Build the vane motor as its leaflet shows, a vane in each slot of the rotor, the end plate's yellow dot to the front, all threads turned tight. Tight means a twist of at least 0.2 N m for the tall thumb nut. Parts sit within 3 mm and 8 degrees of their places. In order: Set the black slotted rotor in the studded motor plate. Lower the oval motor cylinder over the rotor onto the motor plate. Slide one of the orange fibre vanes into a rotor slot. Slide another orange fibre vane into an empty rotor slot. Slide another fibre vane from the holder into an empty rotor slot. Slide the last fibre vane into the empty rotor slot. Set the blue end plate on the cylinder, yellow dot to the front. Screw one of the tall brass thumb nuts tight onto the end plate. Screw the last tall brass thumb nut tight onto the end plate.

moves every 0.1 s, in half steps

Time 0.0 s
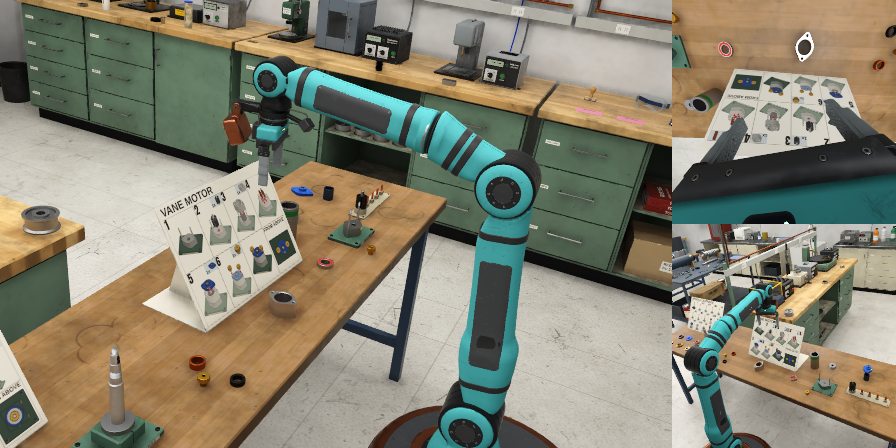C527 R477654611500600500482500402110

R502498500
E505508
E515524
E524538
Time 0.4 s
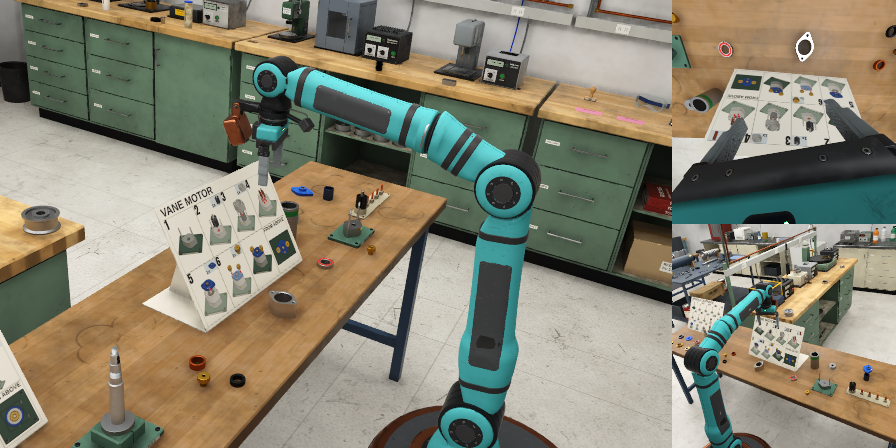C527 R477654611500600500482500402110

E524537
hold
hold
hold
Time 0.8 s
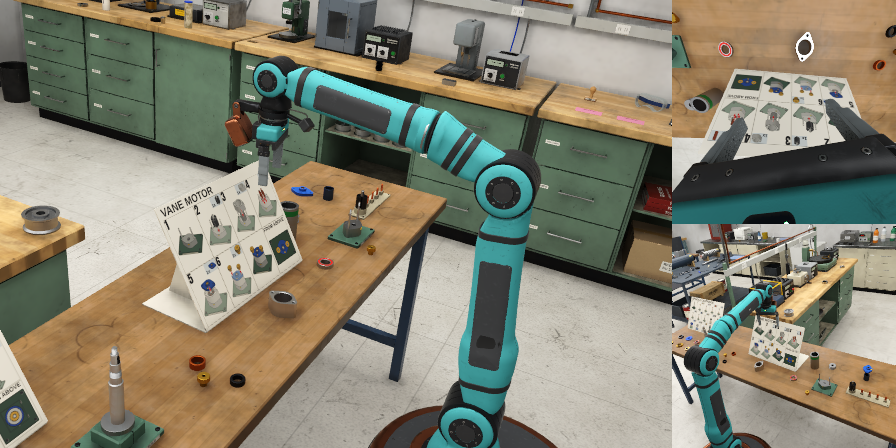C527 R477654611500600500482500402110

hold
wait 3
R505500503
R510504512500502500500
R523512534500506500500
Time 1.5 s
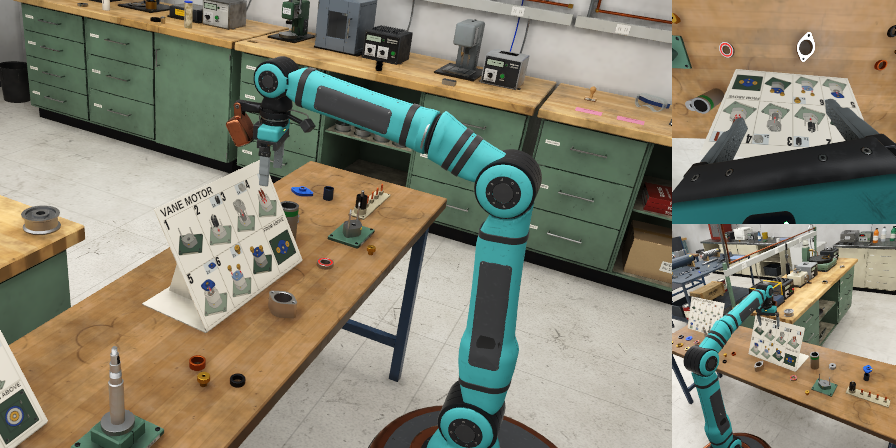C527 R478655613500600500481500402110

R536520558500510500500
R547530582500514500500
R554536597500516500460
R556540604500516500460
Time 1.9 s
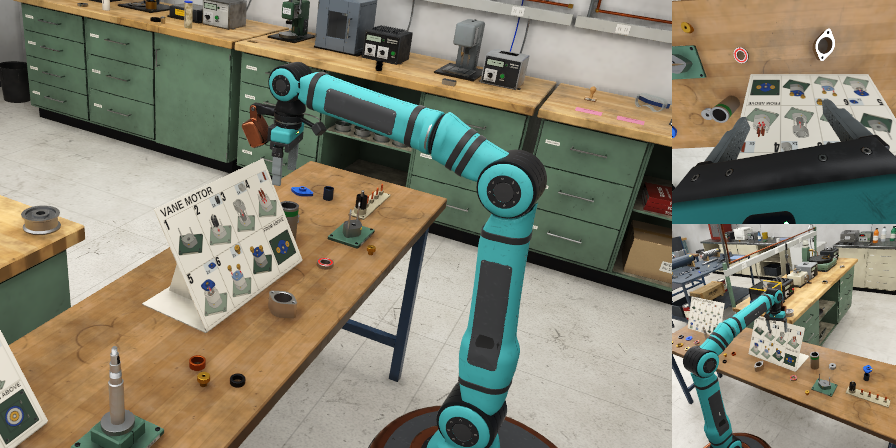C527 R486660628500600499472499404091

R558538604502516499460
R559540606502518499474
R560540605502518499500
R560540606502518499500
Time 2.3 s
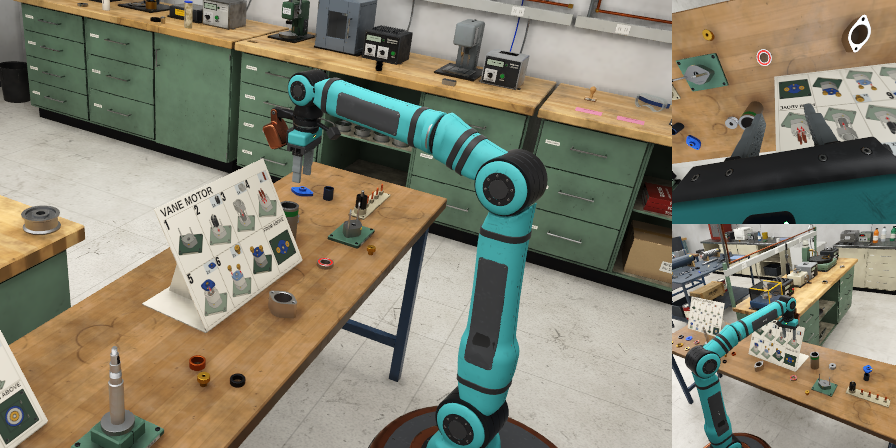C527 R496668648500600499462499408055

R559540606502516499500
R558538606502516499500
R557538604503516501500
R557538603502518499500
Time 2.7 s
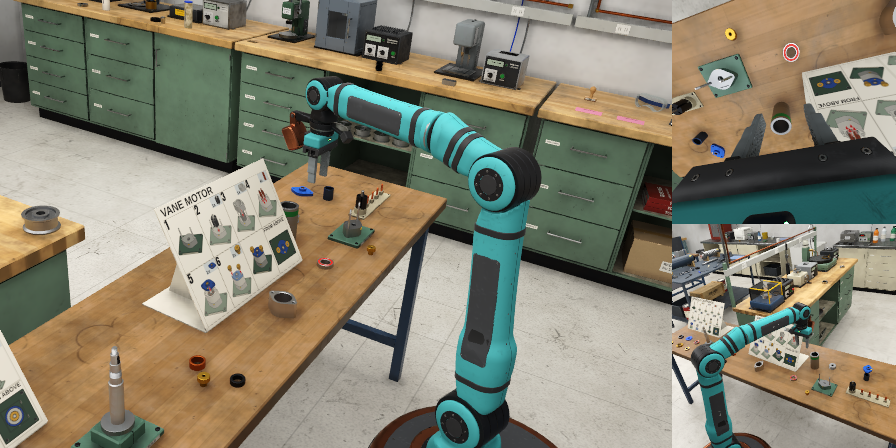C527 R506676667500600499452499412055

R559540604502518499500
R559540605502516499500
R558540605502516499500
R557540604502516499500
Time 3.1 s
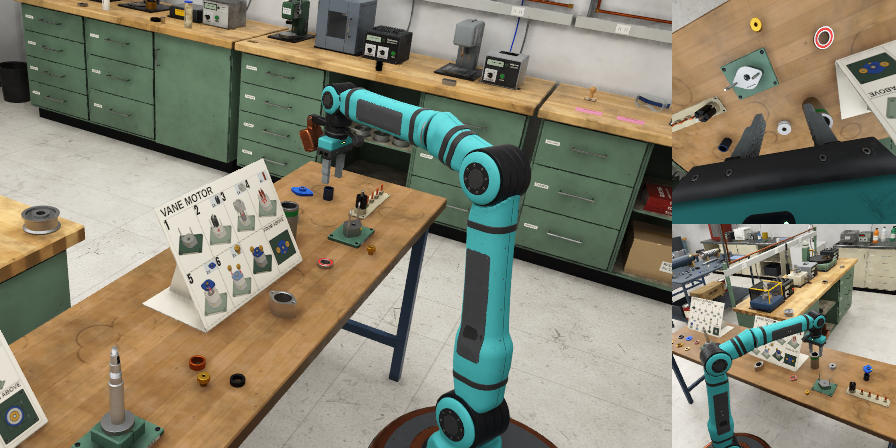C527 R517684687500600499443500418055

R557540604502518499500
R557538604503518500500
R558538604503518500500
R558538605500516500500
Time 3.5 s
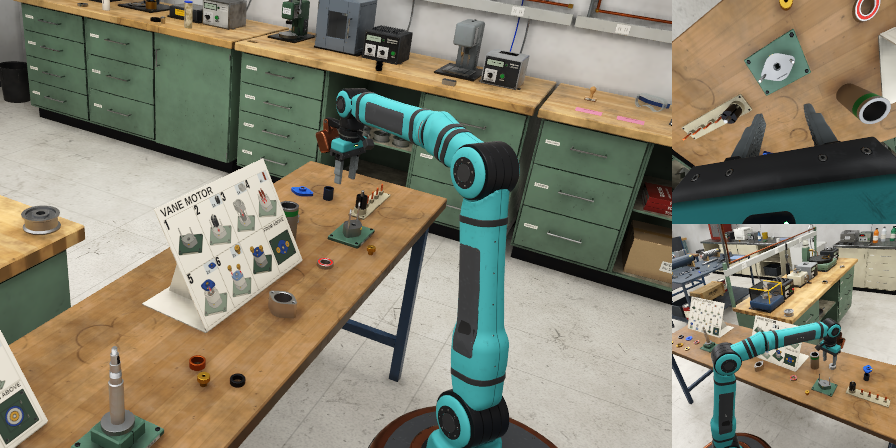C527 R527691706500600500434500425055

R560540604500516500500
R558538604501516499500
R556538601501516499500
R552534592501516499500
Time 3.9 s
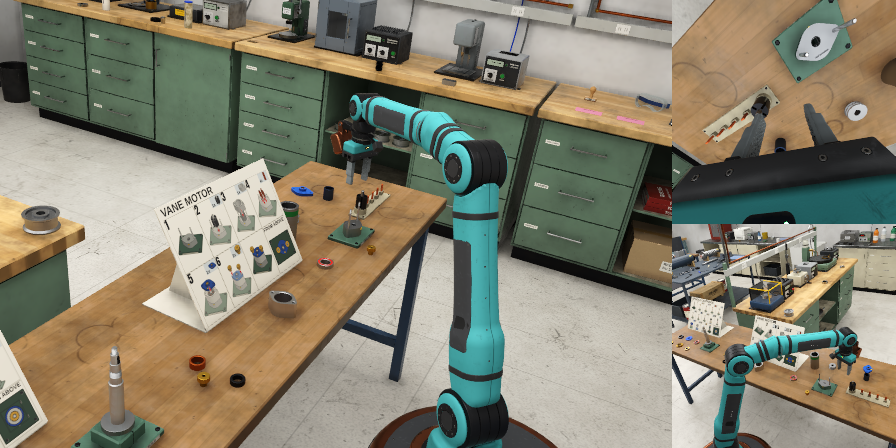C527 R536698723500600499428500431055

R546530580503514500500
R533518556503510500500
R521510531
R508502512
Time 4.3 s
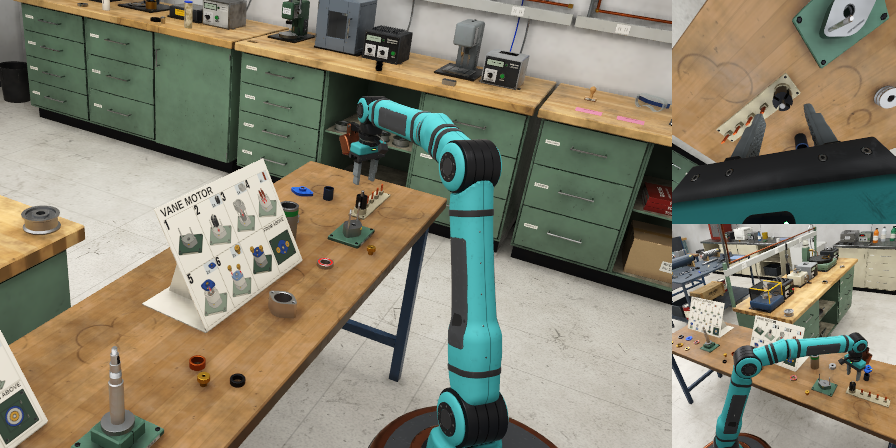C527 R543703735500600500423500436055

hold
R501498498500500500500
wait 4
R503494497
R504492495
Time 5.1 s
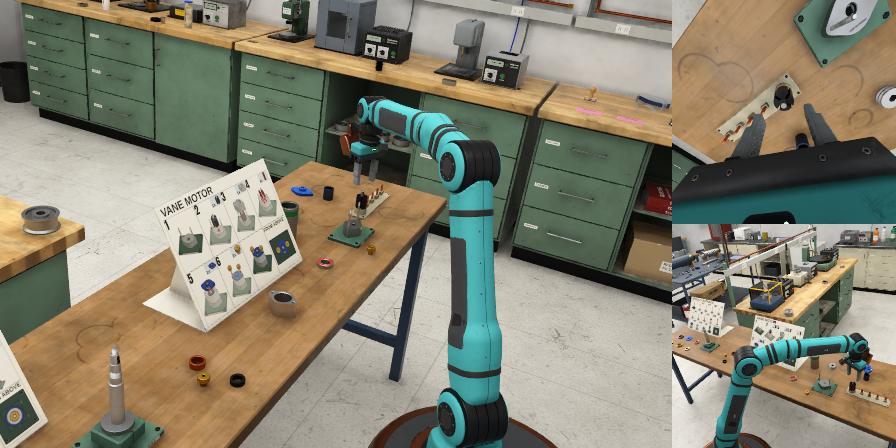C527 R543703735500600500423500436055

hold
hold
hold
R500508497
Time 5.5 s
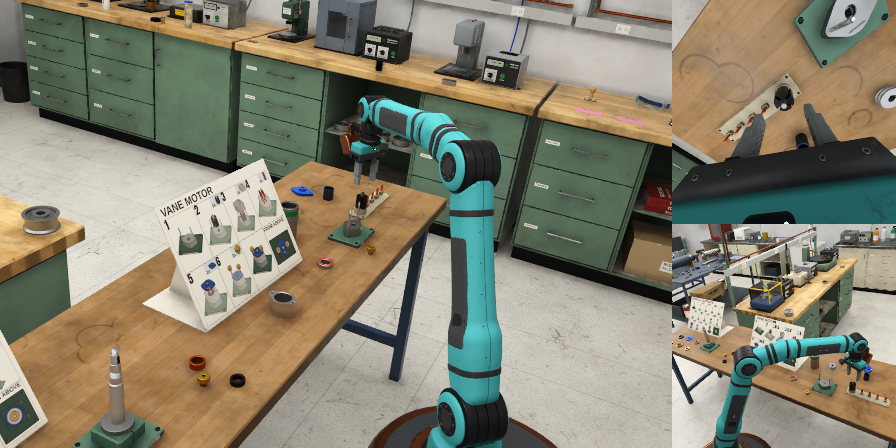C527 R543702735500600500423500436055

R500520497
R501536498
R501548498
R501554498
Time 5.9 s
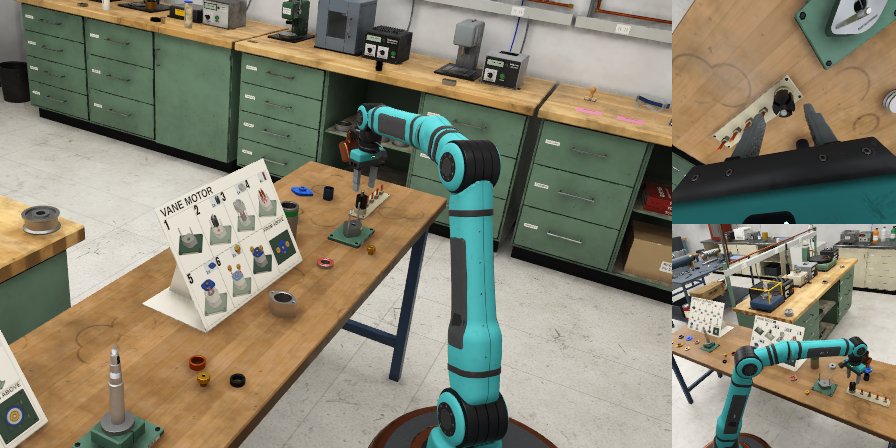C527 R543710735500600500423500436055

R501554498
R501544498
R501532498
R501516498
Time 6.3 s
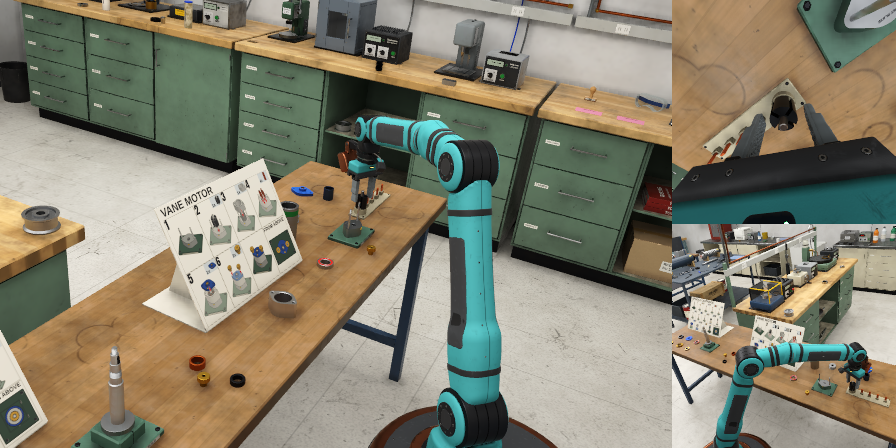C527 R543718735500600500423500436055

R501506498
hold
R501496498500500500460
R501496498500500500460
R501496498500500500460
hold
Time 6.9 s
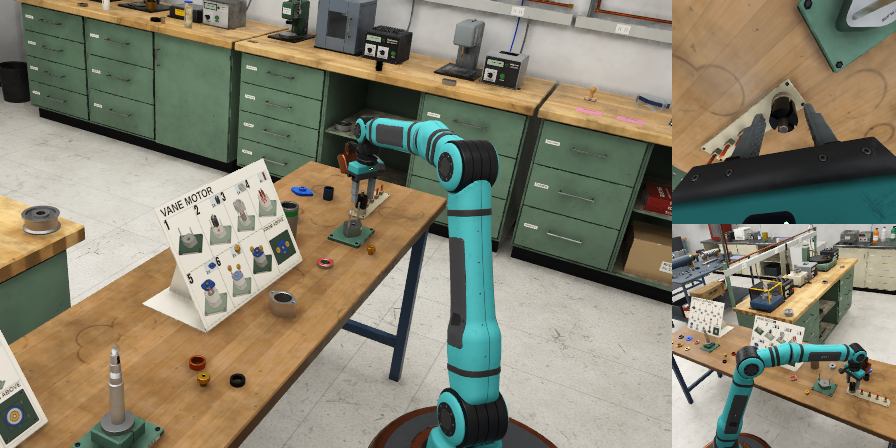C527 R543719735500600500423500436055

hold
hold
R501496498502500501462
hold
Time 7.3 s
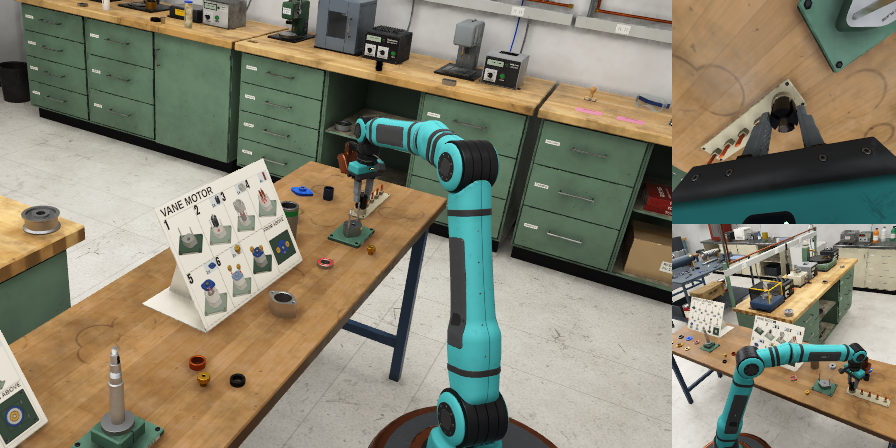C527 R543719735500600500423500436035

hold
R501496498500500500500
hold
hold
R501490498
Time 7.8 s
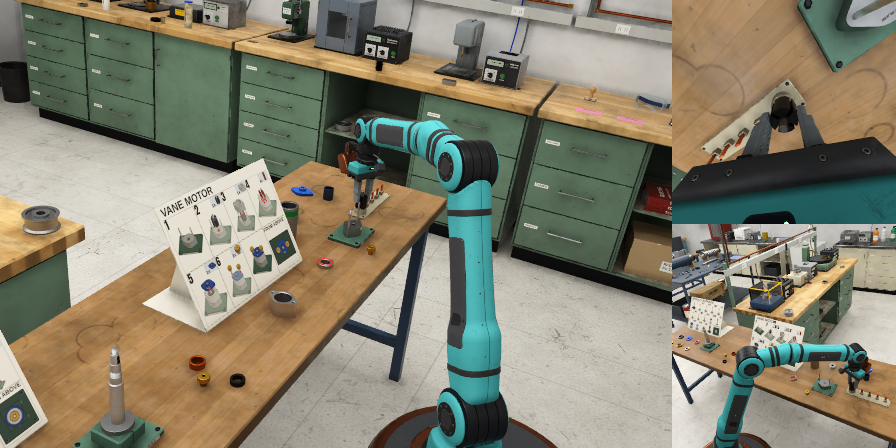C527 R543719735500600500423500436035

R503478497
R503452497
R501426496
R501412493500502500500
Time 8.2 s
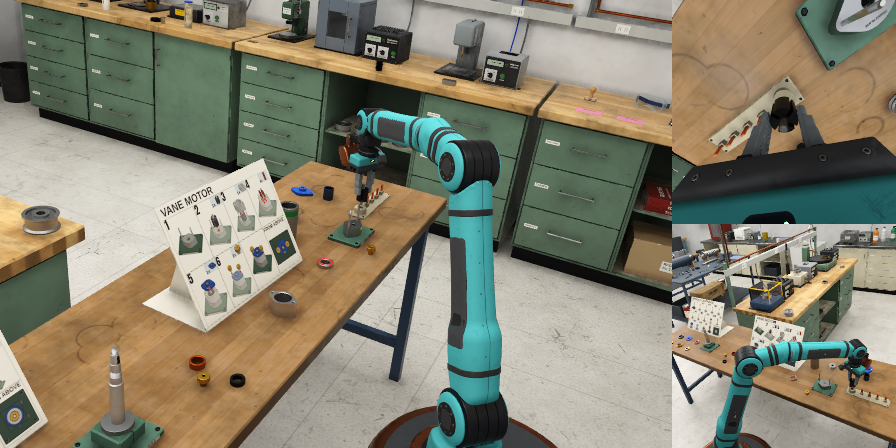C527 R543710735500600500423500436035

R499414486500504500500
R495432465500508500500
R491448438500514500500
R485458409500522500500
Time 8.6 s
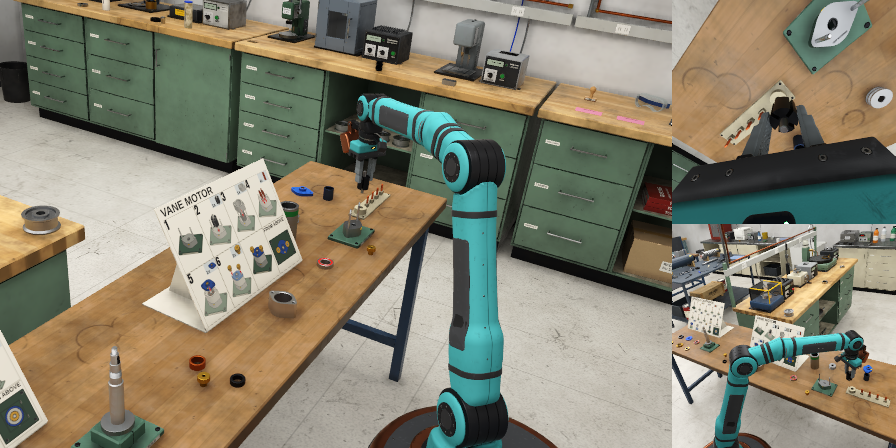C527 R542699728500600500419500441035

R482462391500526500500
R481464383500530500500
R482464382500530500500
R483468392500528500500
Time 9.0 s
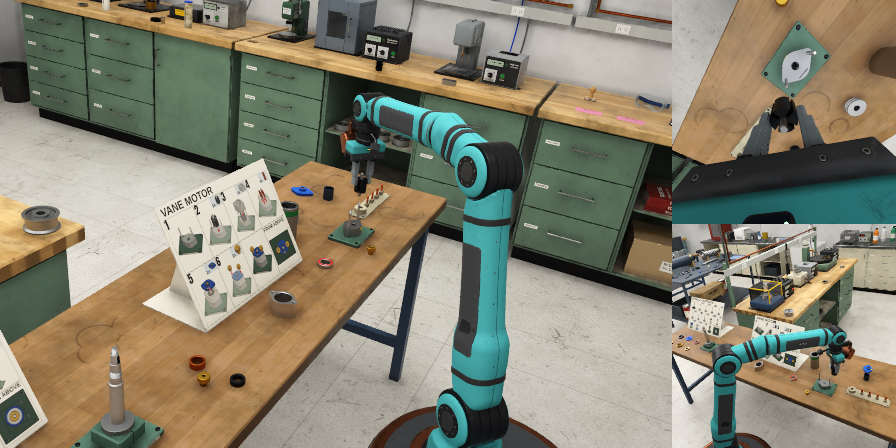C527 R538693707500600500409500457035

R484474407499522502500
R490498434499516502500
R494522461
R498544482500504500500
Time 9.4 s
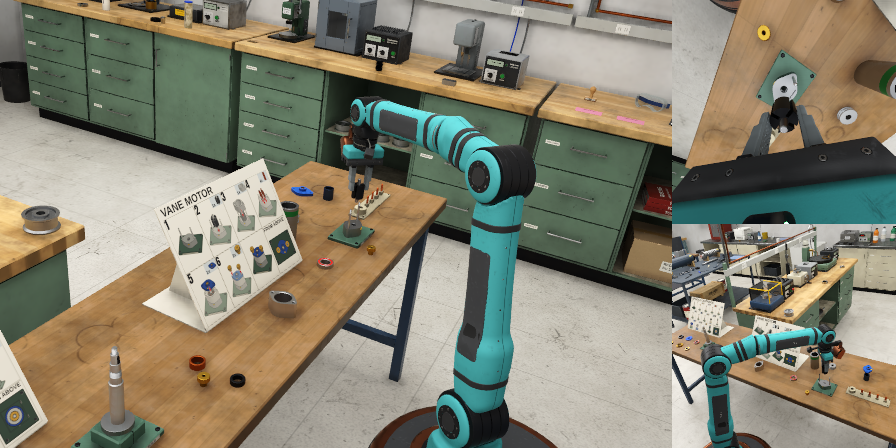C527 R536694696500600500406500466035

R500556494
R501560496
R503560497
R503548497
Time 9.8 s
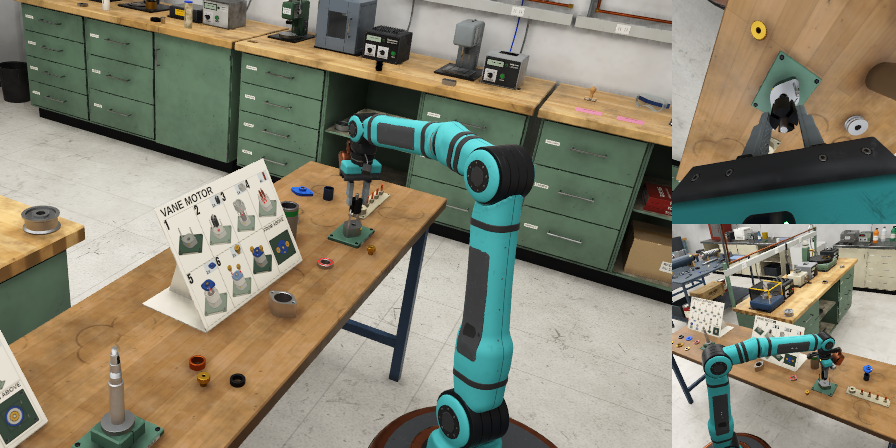C527 R536706696500600500406500466035

R503532499
R501514498
hold
hold
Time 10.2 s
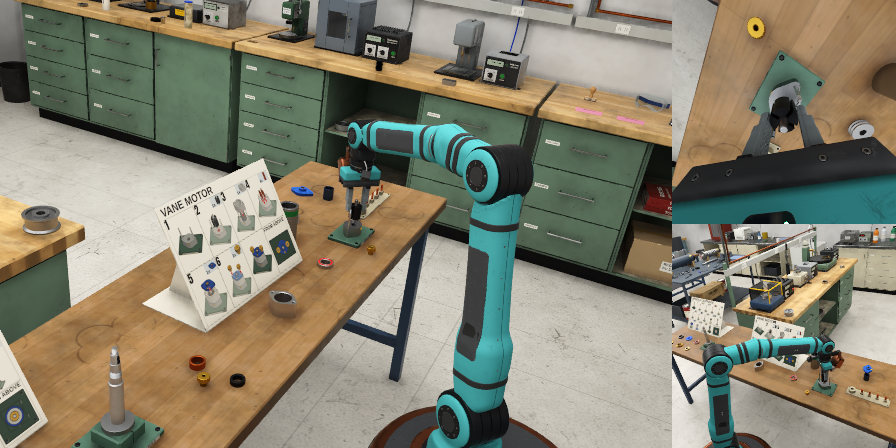C527 R536709696500600500406500466035

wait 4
R503498499
R503504499
R503510499498500499500
R503514499
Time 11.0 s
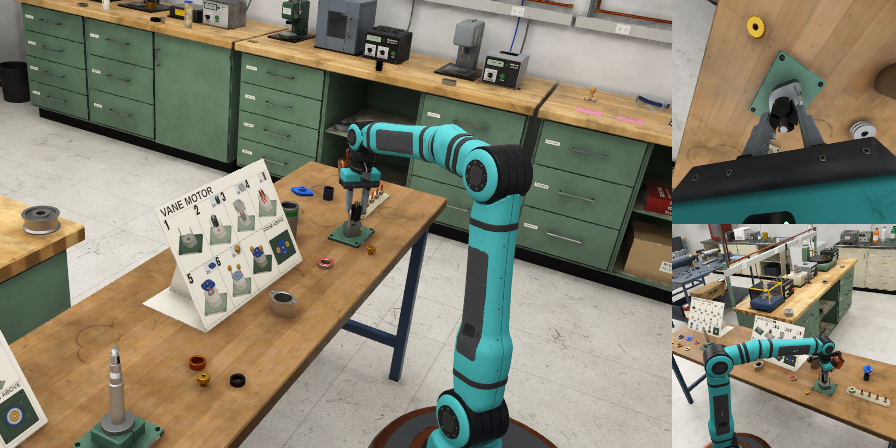C527 R536711696500600499406500466035

R501516496
R501518496
R501514496
R503510499
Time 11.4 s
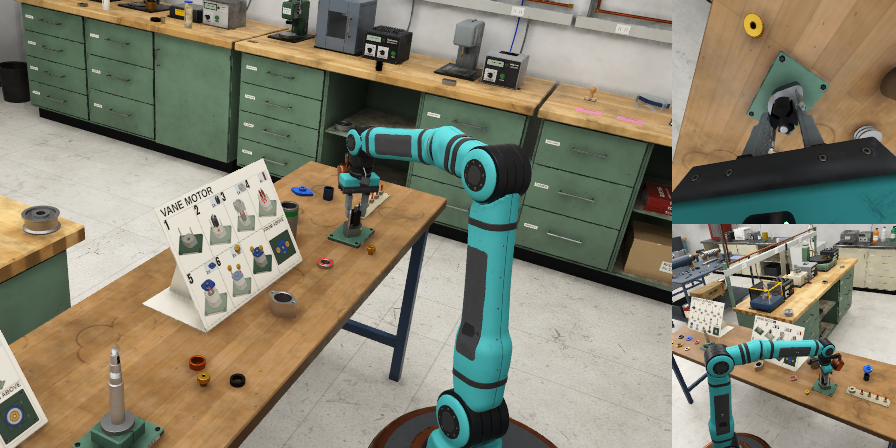C527 R536715696500600499406500466035

R501504498
hold
hold
hold
R503498499500502500513
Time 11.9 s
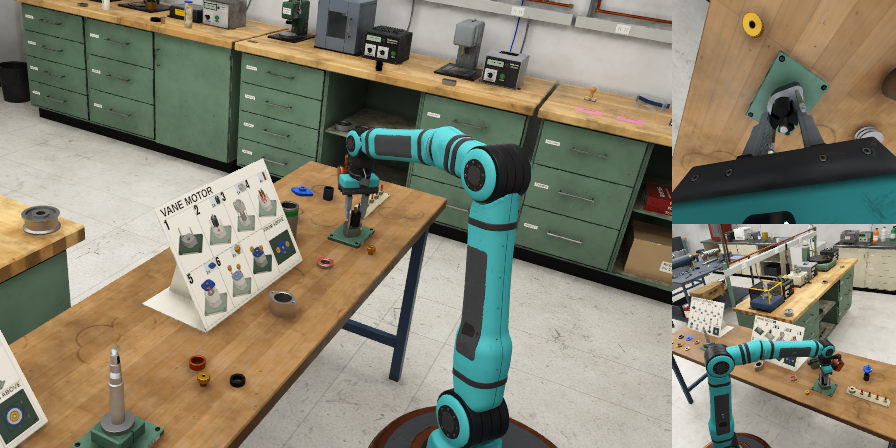C527 R536716696500600499406500466035

hold
hold
R501498498
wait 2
R501488498
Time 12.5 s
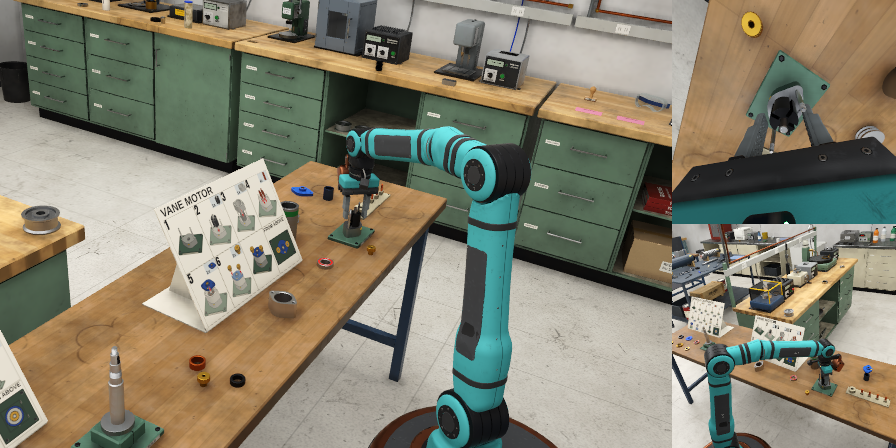C527 R536716696500600499406500467048

R501476498
R503448499
R501424496
R500414489500498500500
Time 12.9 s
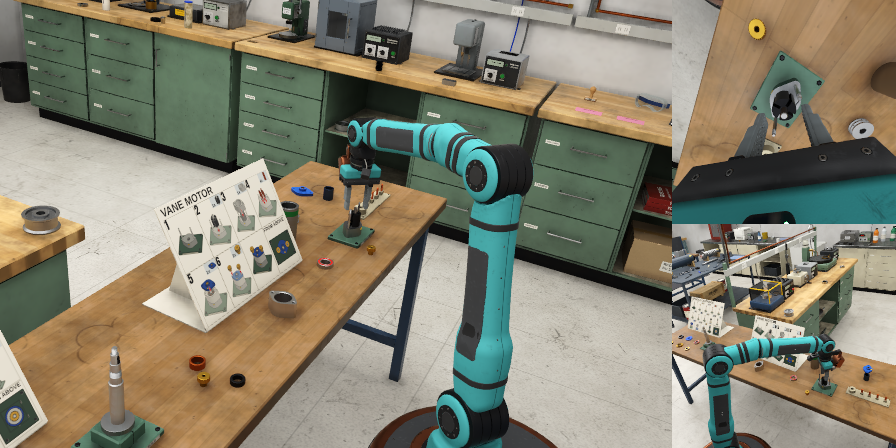C527 R536706696500600499406500467048

R495424479500496500500
R482454454500492500500
R471480428500488500526
R461500400500484500500
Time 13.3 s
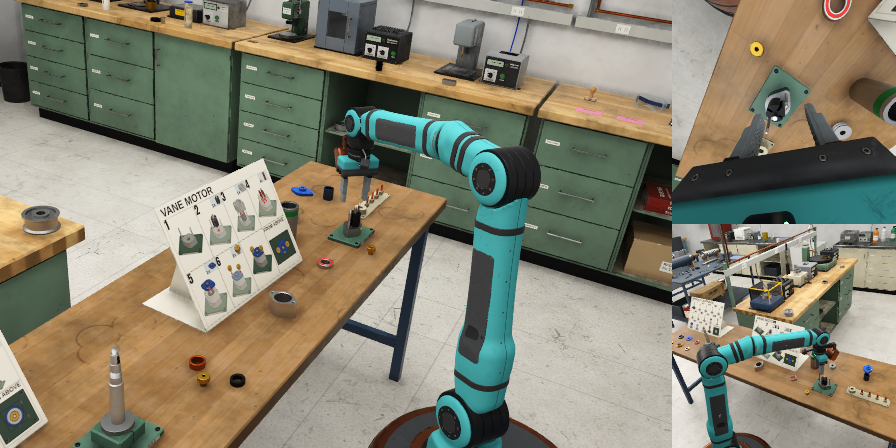C527 R532699687500600499408500462067

R455508385500480500500
R453510377499480502500
R450510377499480502500
R450510378499480502500
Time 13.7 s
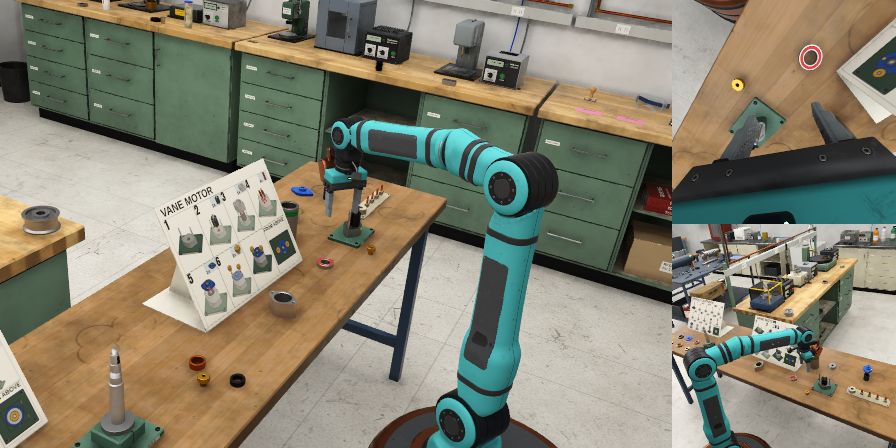C527 R523701665500600500413500450074

R451510377500480500500
R453510376500480500500
R451510376499480502500
R451512377499480502500
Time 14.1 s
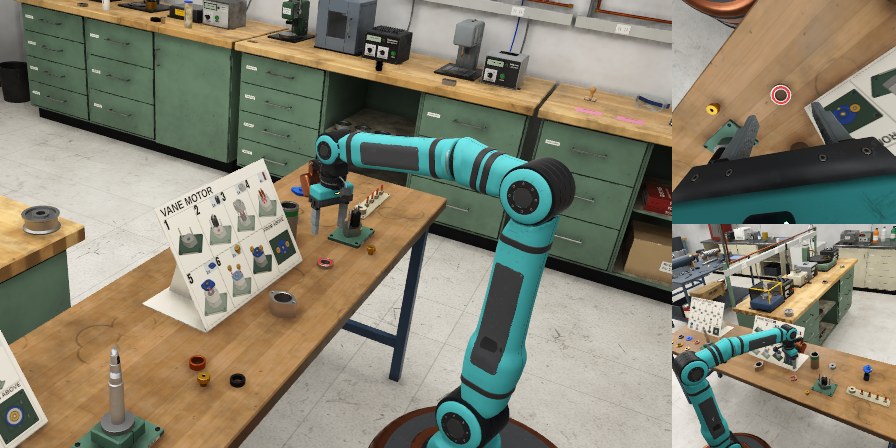C527 R514703643501600500420501440074

R450510376499480502500
R449512377499478502500
R449510377499478502500
R450512377499480501500
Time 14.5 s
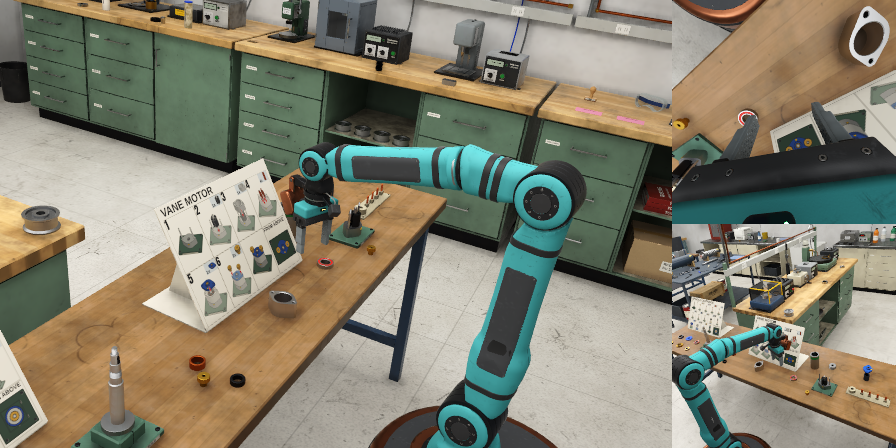C527 R505706621501600500429501429074

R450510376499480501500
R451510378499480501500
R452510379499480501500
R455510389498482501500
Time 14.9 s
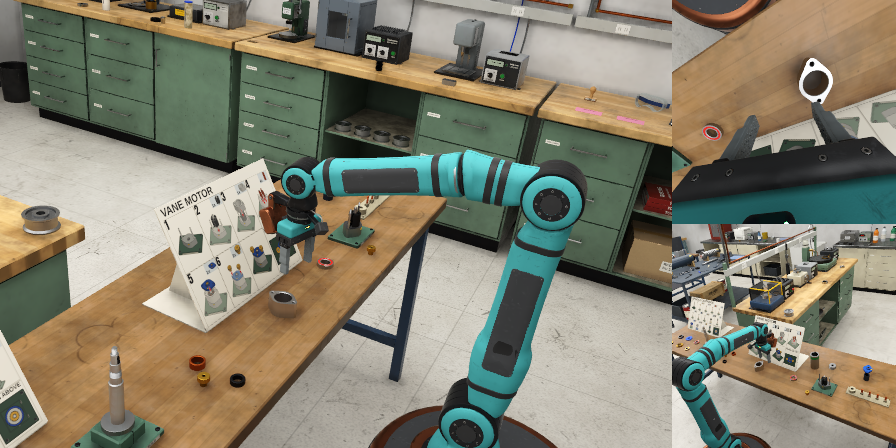C527 R496708599501600501439501421074

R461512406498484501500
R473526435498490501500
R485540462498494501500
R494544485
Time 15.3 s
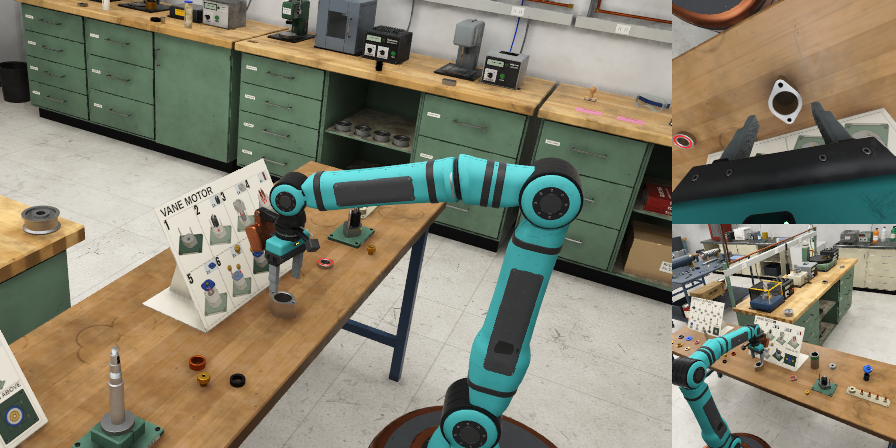C527 R491714587500600500444501417074

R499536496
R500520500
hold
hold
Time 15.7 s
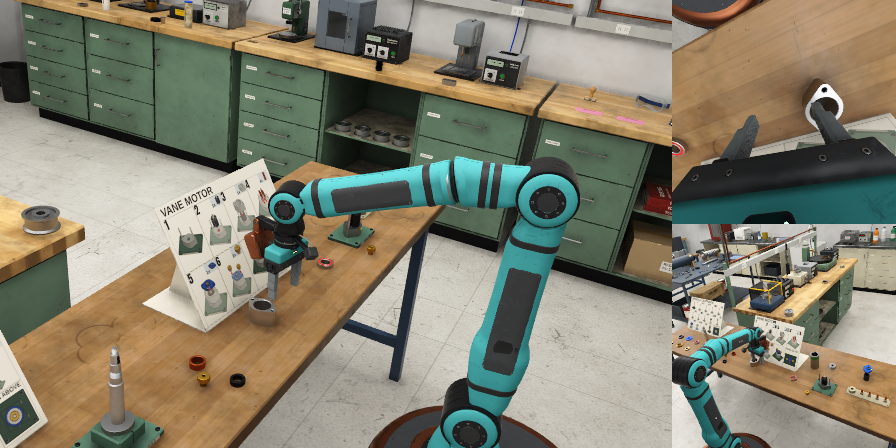C527 R491717587500600500444500417074

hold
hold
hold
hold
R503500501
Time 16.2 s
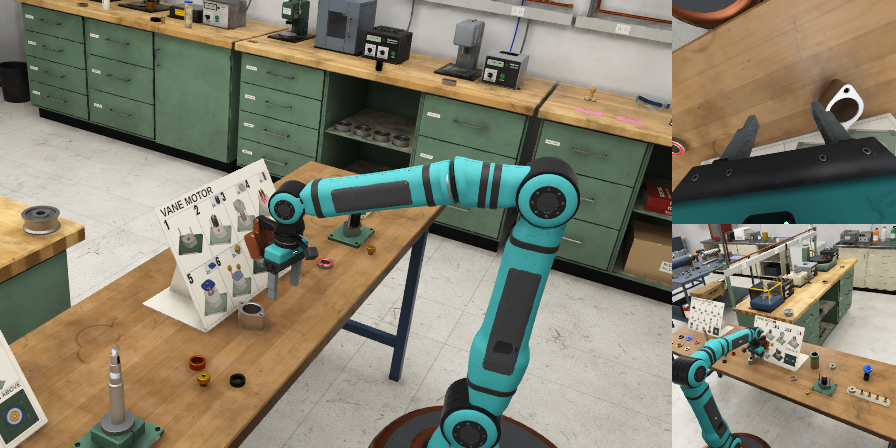C527 R491717587500600500444500417074

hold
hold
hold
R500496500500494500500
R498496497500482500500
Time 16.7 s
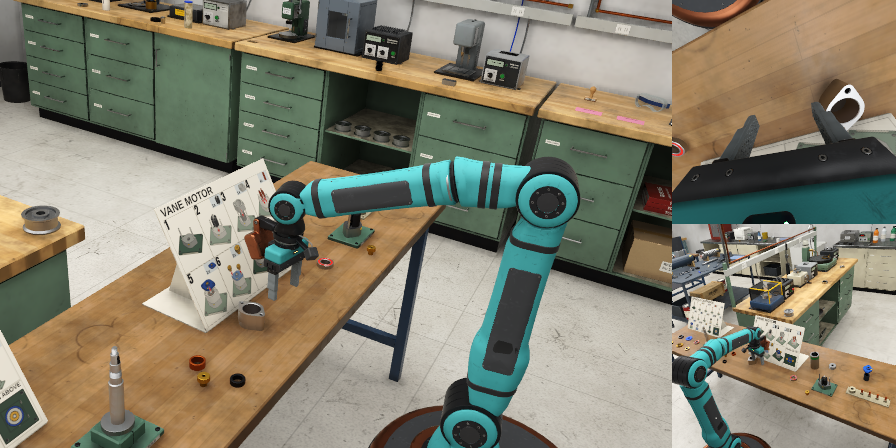C527 R491718587500600500445500417074

R493498493500458500500
R488498488500434500500
R483498484500414500500
R482498481500402500500
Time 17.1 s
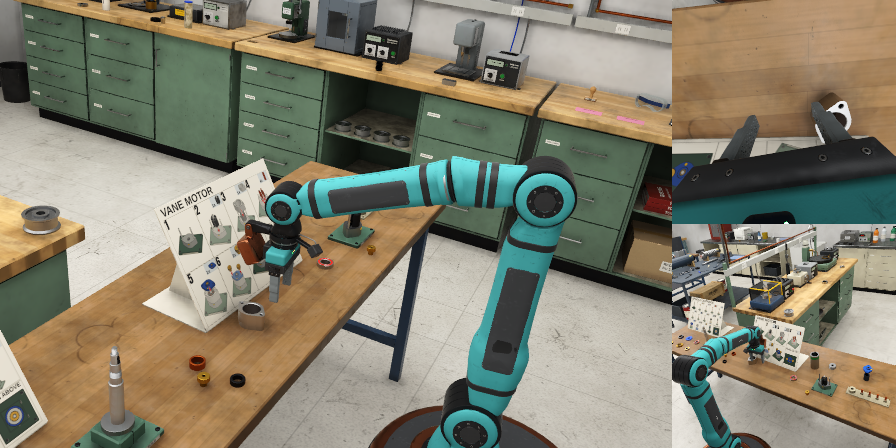C527 R489718586500600500478500402074

R481498482500396500500
R481498483500394502500
R480498482500392502500
R481498480498392499500
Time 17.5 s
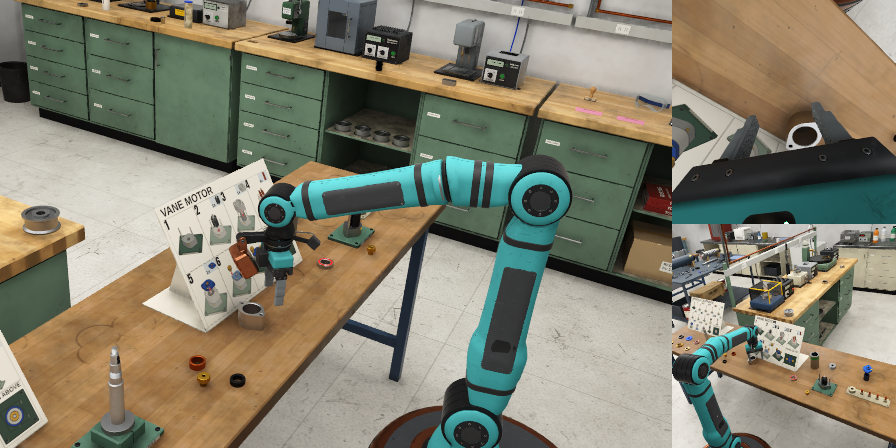C527 R485718582500600501543501410074

R480498482498394499500
R481498482500394500500
R482498482500394500500
R482496481500394500500
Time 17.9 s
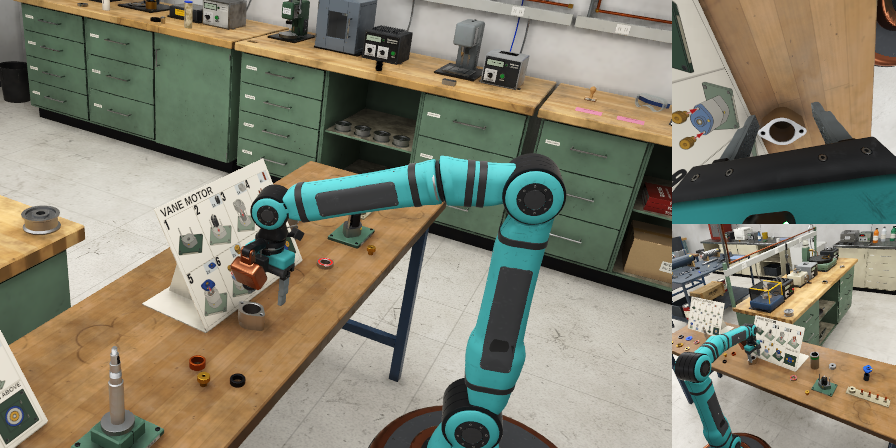C527 R481718579500600500590500457074

R481498483500394500500
R481498483498394501500
R482498482500394500500
R481498481500394500500
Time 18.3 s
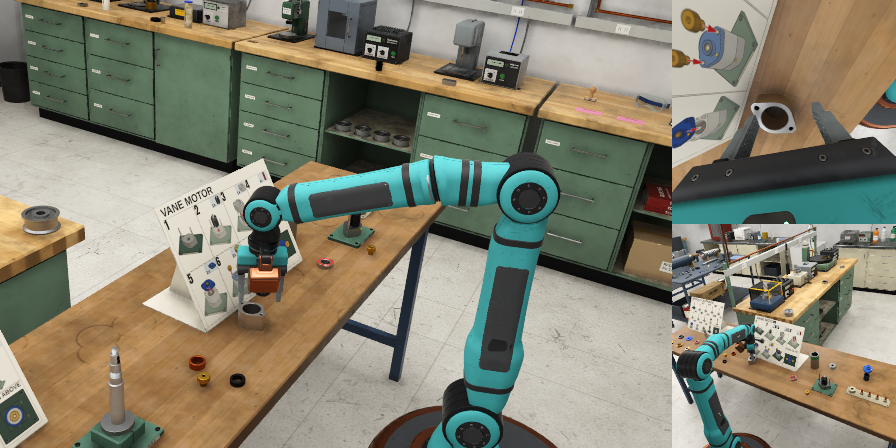C527 R477718576500600500597500523074

R482498481500400500500
R485498485500412500500
R489498491500438500500
R495498493500462500500
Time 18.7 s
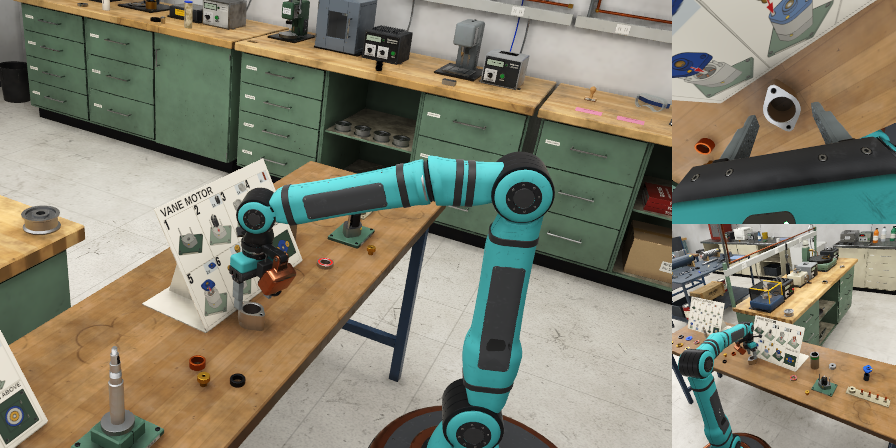C527 R474718573500600500570500572074

R497498497
R500498497500494500500
hold
hold
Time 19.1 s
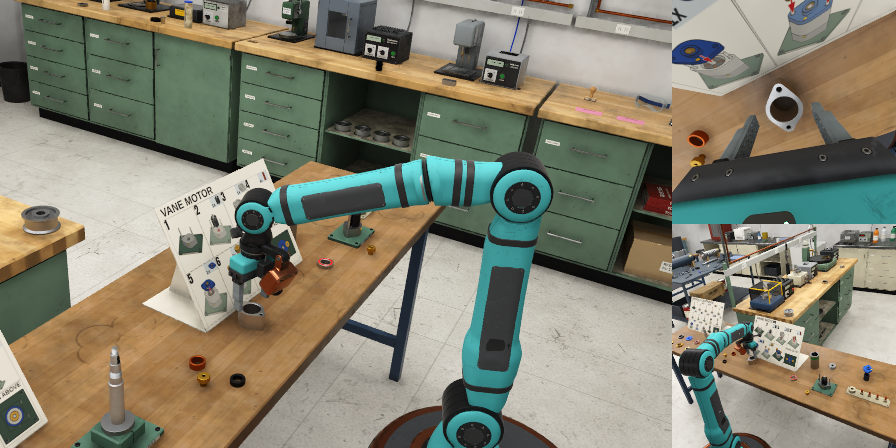C527 R474718572500600500564500577074

hold
R501504502
R501512502
R503526500
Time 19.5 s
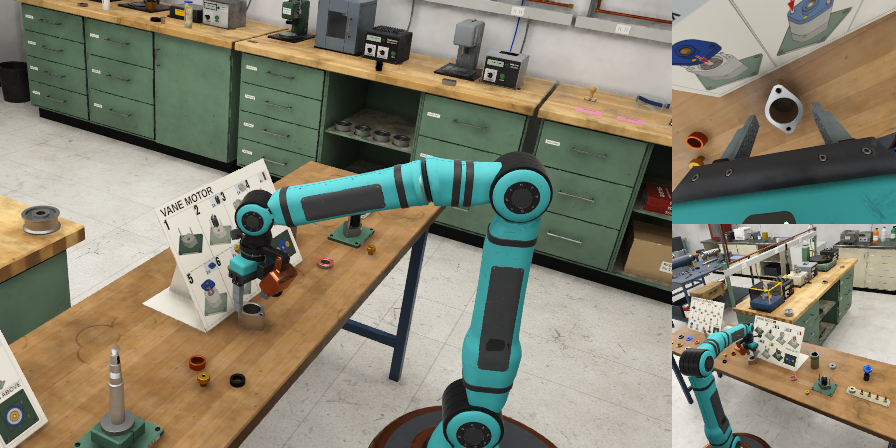C527 R474719573500600500564500577074

R502534499
R502532499
R503522500
R503510500
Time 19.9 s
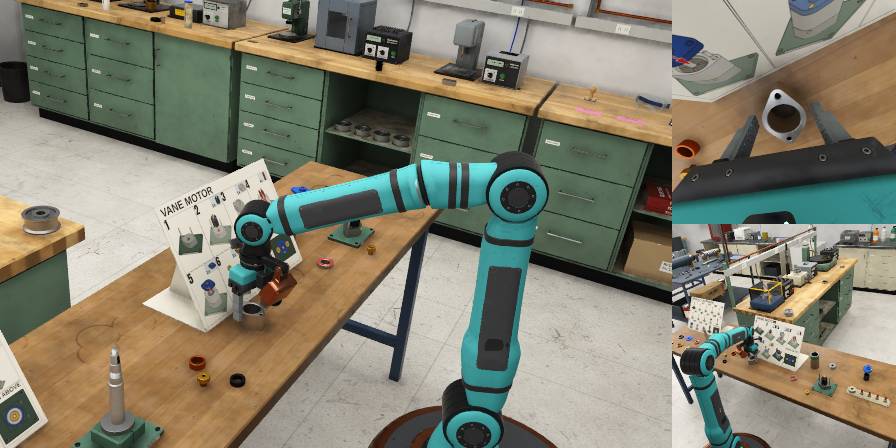C527 R474725572500600500564500577074

hold
hold
R500498500500500500460
R502498499500500500460
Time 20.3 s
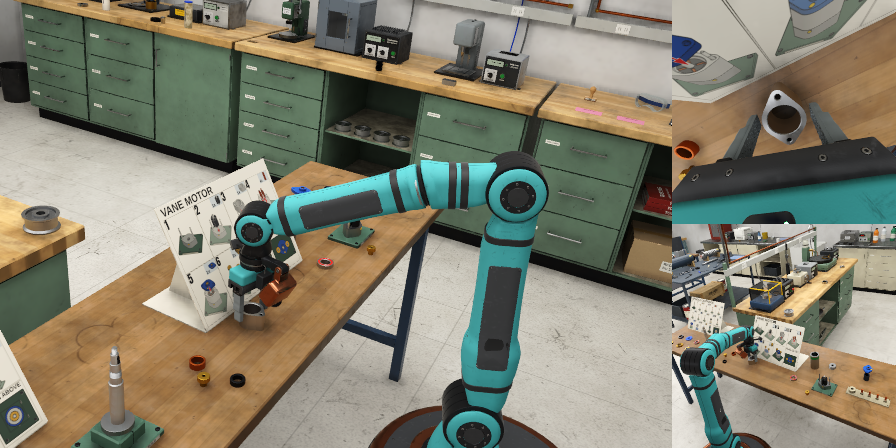C527 R474725572500600500564500577058

R503498500500500500460
R503496500500500500490
R503496500500500500490
R502496499500500500490
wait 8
R501488502
R501476502
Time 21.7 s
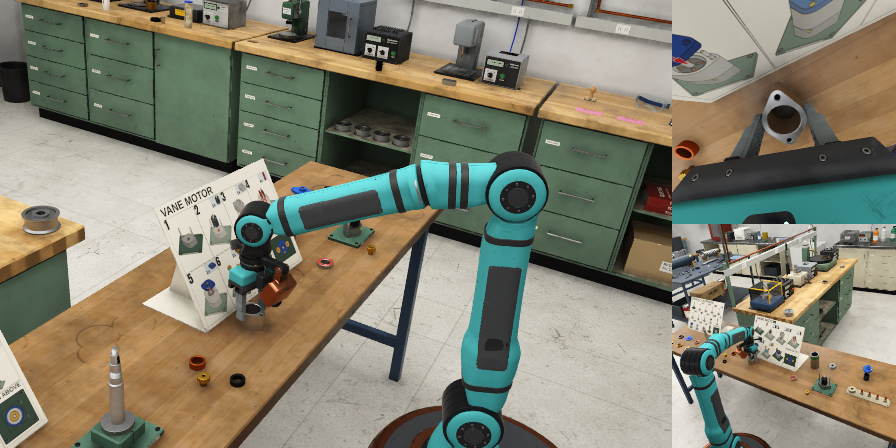C527 R474725572500600500564500577056

R501448502
R503422500
R504406502
R506406508500502500500
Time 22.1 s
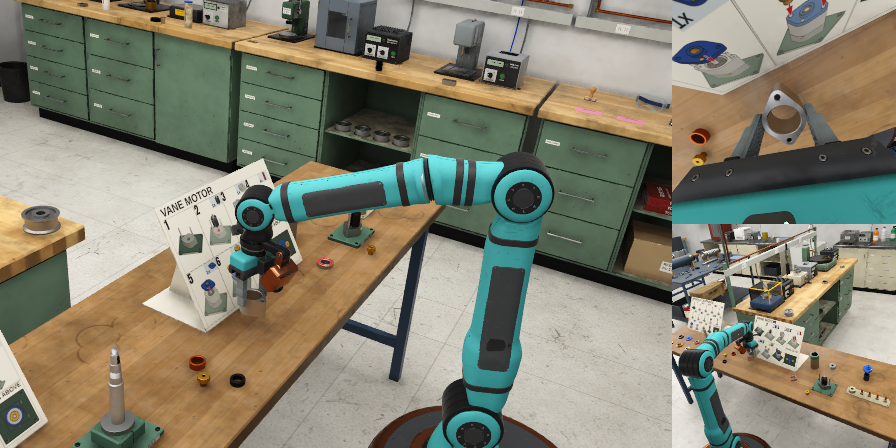C527 R474714573500600500564500577056

R516430528500508500500
R528454555500516500500
R542472582500526500500
R551480600500532500500
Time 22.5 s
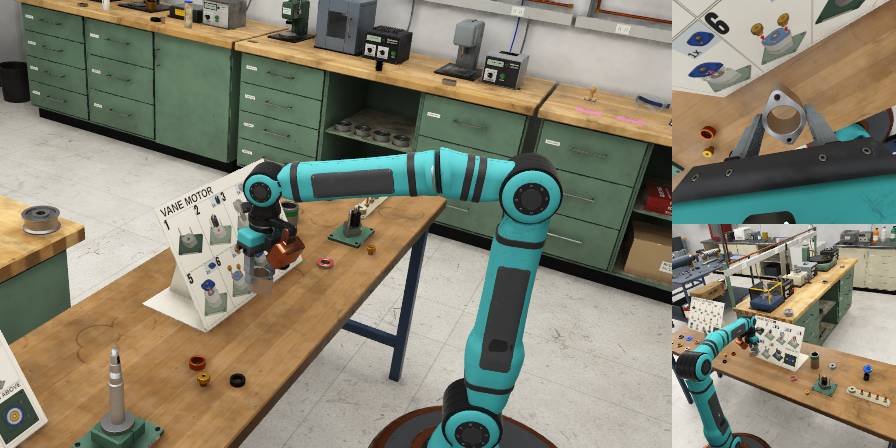C527 R478704581500600500571500571056

R557484610500534500500
R559484614501534501500
R559484615502536501500
R559484614503536500500
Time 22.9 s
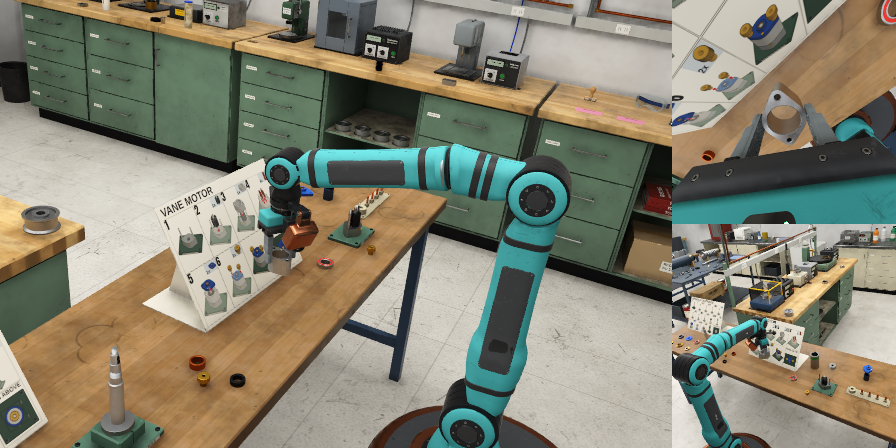C527 R488702602499600500584501554056

R558484613501536498500
R559484616501536498500
R559484616500536500500
R560484616502534501500
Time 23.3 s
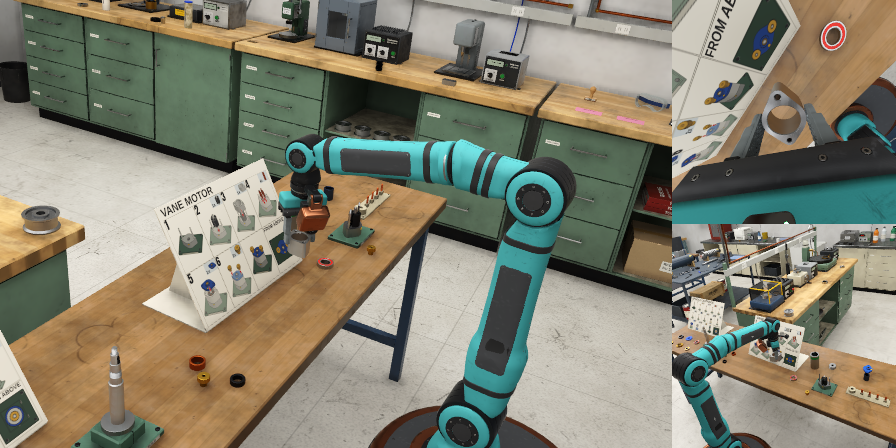C527 R499700622500600499594500533056

R559484614502534501500
R559484613502536499500
R559484615500536498500
R559484614500536498500
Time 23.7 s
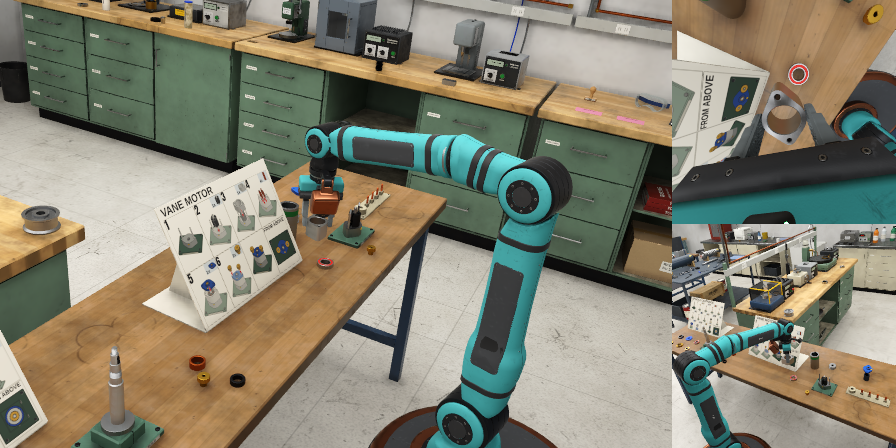C527 R509697643500600499599500512056

R559484614500536500500
R559484614502536500500
R557486614502536500500
R558484615502536498500
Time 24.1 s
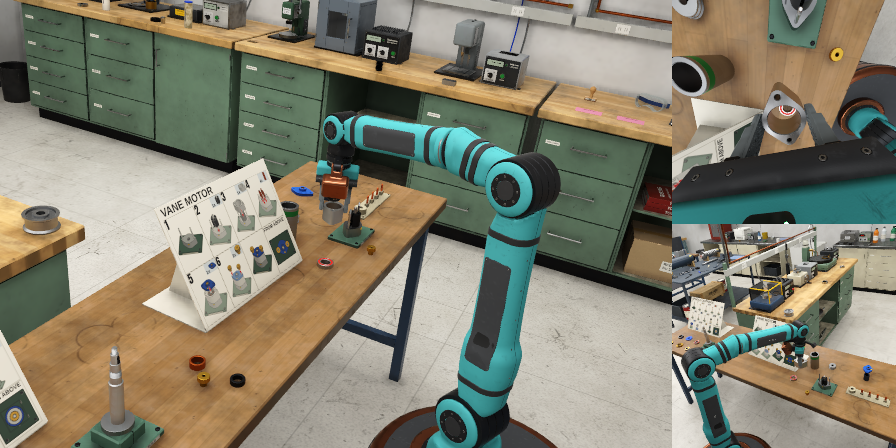C527 R520695664500600499599500489056

R559484614502534498500
R558484614502534500500
R557486608502534500500
R552488598502532499500
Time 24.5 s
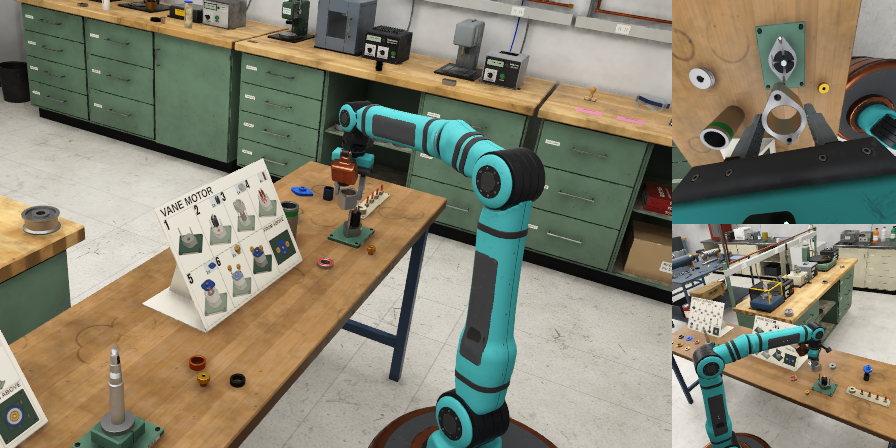C527 R530693685500600499595500468056

R540498573502524499500
R525508548500516500500
R513520525
R504522509
